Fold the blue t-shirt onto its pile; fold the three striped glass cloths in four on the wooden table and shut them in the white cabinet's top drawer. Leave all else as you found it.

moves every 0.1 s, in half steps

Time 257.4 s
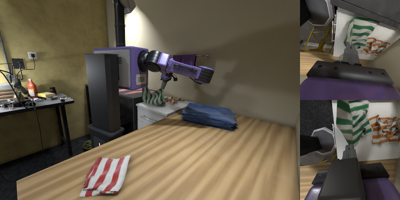C516 R528554541474589537562486577001e574517448 L487554575530595492562487577002e384506593

R517486496e497464443
L499496503
R499500503
hold
hold
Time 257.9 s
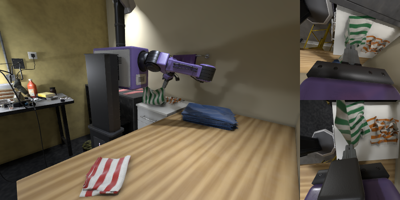C516 R530553540472588539562486577001e574513443 L487553575532594491562486578002e383506593

hold
hold
hold
hold
hold
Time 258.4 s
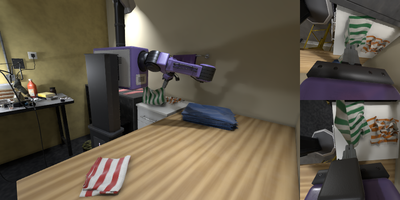C516 R530553540472588539562486577001e574514443 L487553575532594491562486578002e383506593

hold
hold
hold
hold
hold
hold
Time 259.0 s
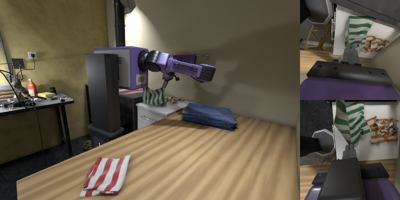C516 R530553540472588539562486577001e574514443 L487553575532594491562486578002e383506593

R497490507503498501500 L494490506501500497500
R500476512504496500500 L493476512501500494500
R503454519509494499500e501468480 L491454520502500489500
R502438525512494500500 L489440524503498486500
R502428529514494500500 L487430527505498485500e490480499
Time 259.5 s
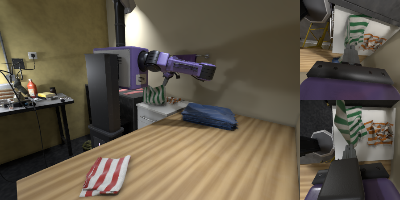C516 R531548542471586541560483578001e574511444 L486548577535593492561483577002e379504592

R501426528514494500500 L486428526503498486500e493480500
R500424526514494500500e501470483 L486426526503498486500e496480500
R496424524514494500500 L485424524503498486500e496478500
R493424523516494499500 L482424521506496487500
R490424518515494498500 L481426519507496486500
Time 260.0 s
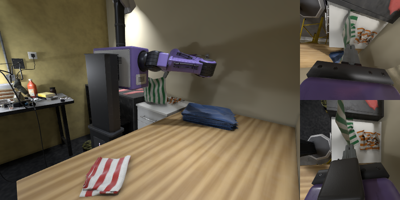C516 R532530547469581550557474578001e575507447 L484530582546589496557474578002e373500590

R487424518514494496500e500468486 L480426517509496487500
R486422516514494496500 L479424516510498489500
R485424517514494496500 L478424514510498489500
R485424517514494496500 L477424512510498489500
R483424518513494494500 L478426510510496489500e508478502
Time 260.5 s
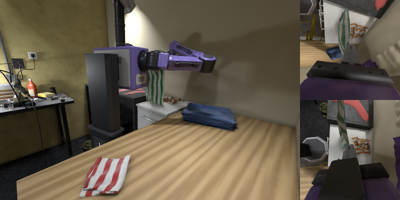C516 R530513550469576557552464577001e576501451 L480513585554584504552464577002e367494587

R483426518513494494500 L477428508511496491500
R484438515511496495500 L477440505509498492500
R487452513509496496500 L482452505506498494500
R491472508 L488474503
hold
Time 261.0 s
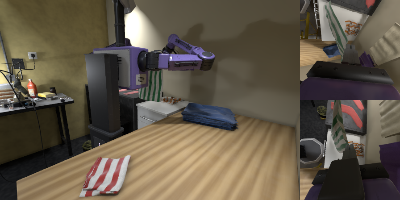C516 R527501553470573561548456576001e576497456 L476501586558581509549456576002e364492585

R498498504 L497500502
hold
hold
hold
hold
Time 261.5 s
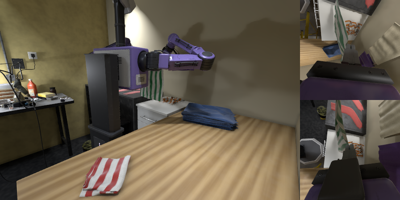C516 R527500553470573562548456576001e576497456 L476500586558581509549457576002e364492585

hold
L495504503
hold
hold
hold
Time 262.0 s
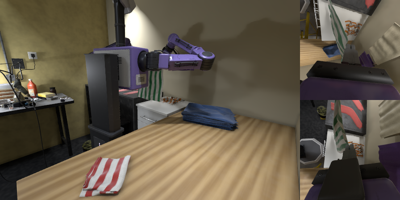C516 R527500553470573562548456576001e576497456 L476500586558581509549457576002e364492585

hold
hold
hold
hold
hold
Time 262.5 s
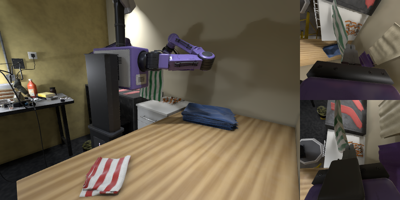C516 R527500553470573562548456576001e576497456 L476500586558581509549457576002e364492585

hold
hold
B500500496
B500500490
B500500482
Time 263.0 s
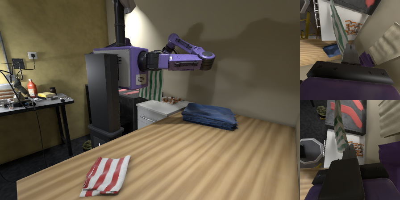C516 R528500552470573562549456575001e576497455 L477500586558581509549457575002e365492586

B500500475
L500502500 B500500468
R498500501 B500500462
R498500501 B500500457
B500500451
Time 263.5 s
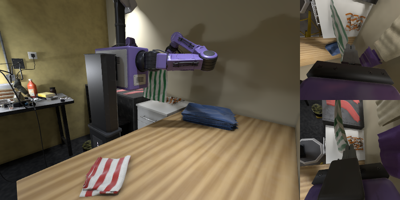C516 R536500542477573565557456569001e573497440 L489500581558581502557457569002e378492594

B500500445
R499502501 B500500439
B500500434
B500500430
L499504502 B500500426
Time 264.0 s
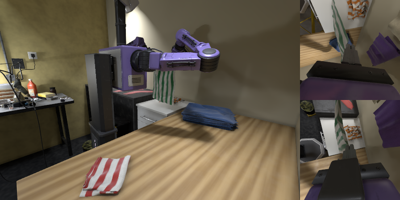C516 R549500521492573568570456556001e563497413 L511500569558581490571457556002e405492605

B500500422
R496500502 B500500418
L497502501 B500500414
B500500411
R489500495 L489500495501502498500 B500500409
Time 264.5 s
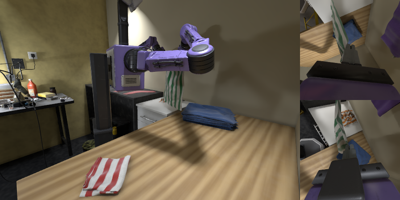C516 R559501490511573567583457534001e540497380 L537501547552581474584457534002e442491610

L481494493 B500500408
B500500406
R495500505498502499500 B500500406
B500500407
B500500407
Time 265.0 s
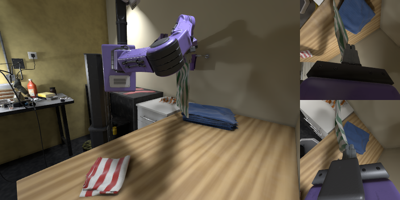C516 R556500455530573561589456508001e504497354 L551500516543581460590456508002e485491604

B500500407
R492498502 B500500408
B500500410
B500499413
B500499415
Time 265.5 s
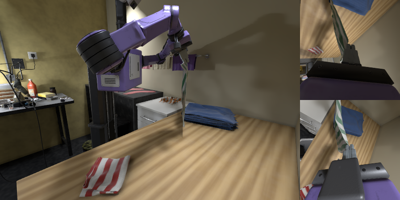C516 R545500424548574548588456480001e461497340 L559501483528580448588456480002e525490582

L495500481 B500499418
B500499421
B500499426
B500499431
B499499435
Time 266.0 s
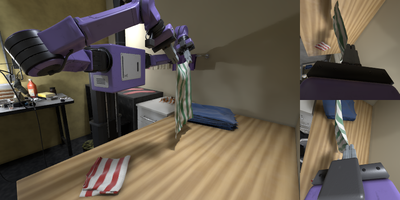C516 R525500394560573533578456455001e425497340 L556501447512581442578456455002e550490556

R500502500 B499500438
B499500444
B500500451
L498500507 B500500458
R502500509500498500500 B500500465
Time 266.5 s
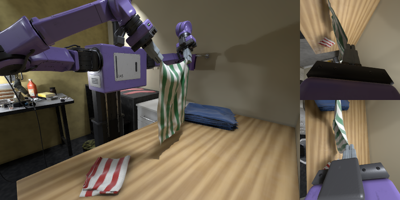C516 R510500380565573522569456442001e400497346 L549501427502581442569456442002e564490535

B500500471
L500502503 B500499477
B500499484
L499500504500498500500 B500499491
R499500504 L500500506
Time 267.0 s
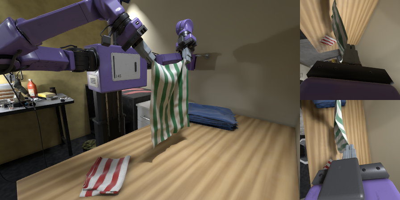C516 R502500375566573517564456437001e391497349 L544501418497581441564456436002e568490526

hold
hold
hold
hold
hold
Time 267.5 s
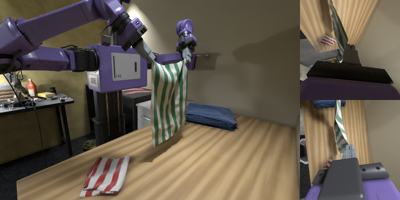C516 R502500375566573517564456437001e391497349 L545501419497581441564456437002e568490526

hold
hold
B500500500
hold
hold
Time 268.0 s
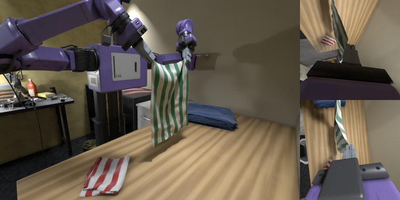C516 R502500375566573517564456437001e391497349 L545501419497581441564456437002e568490526

hold
hold
hold
hold
hold
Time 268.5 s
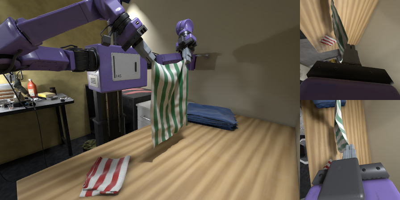C516 R502500375566573517564456437001e391497349 L545501419497581441564456437002e568490526

hold
hold
hold
hold
hold
hold
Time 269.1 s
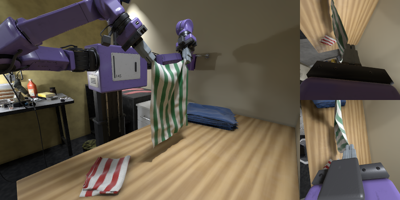C516 R502500375566573517564456437001e391497349 L545501419497581441564456437002e568490526

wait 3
R490506513501500501500 L493504513500500503500
R480510523504500504500 L486510525500502508500
R469518537507500507500 L476518544500504514500
R460524548508500509500 L467524555500506517500
R455532554511500511500 L462530561501508521500
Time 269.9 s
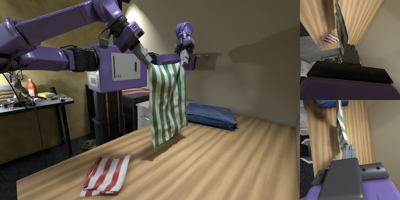C516 R498503380564575519565460436001e388497350 L542503424491581441566460436002e566492533

R453540555511502511500 L460536559501508521500
R453546549513502513500 L460542554504506521500
R455550545514500514500 L459548547507504521500
R457552542517500514500 L459552544510502518500
R462556538514498514500 L462558538513502516500
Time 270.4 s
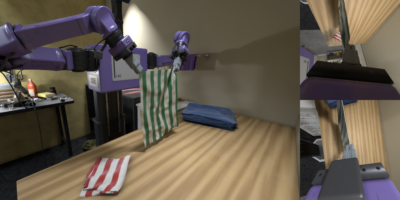C516 R489512390557578526568473432001e380497353 L534512435477580444568472432002e559495545

R473562527513500513500 L473562530513502513500
R484566513511500511500e500522500 L484566516511502511500e501508499
R504566493 L504564496508500509500e513512484
R521560476 L523560477e521514473
R533554465 L535554468e527516462
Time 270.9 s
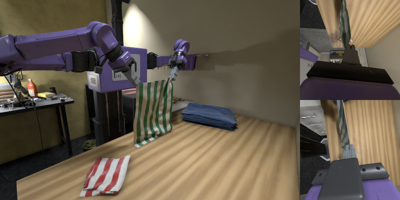C516 R487525392552580532570483430001e378501354 L532525437470582450570483430002e558497547

R538548462 L538550462e528516458
R540546461500500500500 L541546462500500500500e526516455
R540544461501500501500 L540544461e526518449
R541542459 L541542459501500501500
R543542458501500501500 L543542458
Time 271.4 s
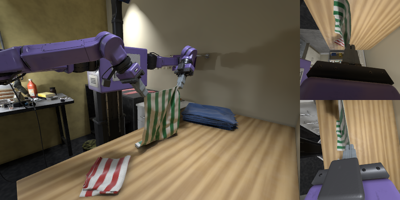C516 R495534384551580533570484430001e385505351 L540534429470582451569484430002e563500540

R543540458501500501500 L544540456501498501500
R541540456 L544540456501498501500
R541540456501502501500 L543540458
R541540456501502501500 L543540458501500501500
R543542458 L541540459501500501500
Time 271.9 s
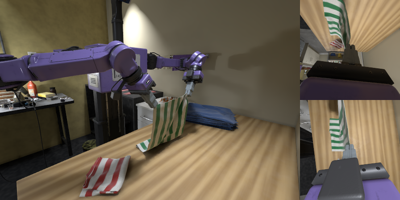C516 R504542375550580534570486430001e393509349 L549542419468582452570486430002e567503530

R541542459501500501500e555528493 L541542459e514526443
R541544459e555532496 L541542459501498501500
R540542461501500501500 L541544459
R541542459501502501500 L541542459501500501500
R541540459501502501500 L541542459501500501500
